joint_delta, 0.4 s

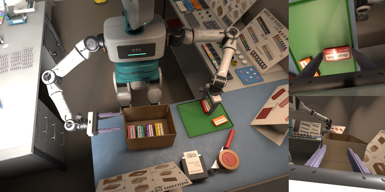R joints 43 59 -65 86 -13 65 -109, 444 -138 162, 2 100 0, 100 -2 -1, 76. L joints 78 89 -95 117 -98 74 -56, 336 428 33, 0 0 -100, -100 -8 0, 105. Torso joints 379. Base. Camera 886 -30 1086, -54 5 -84, 11 99 -1

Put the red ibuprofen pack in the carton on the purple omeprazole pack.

L498501499501498497501497
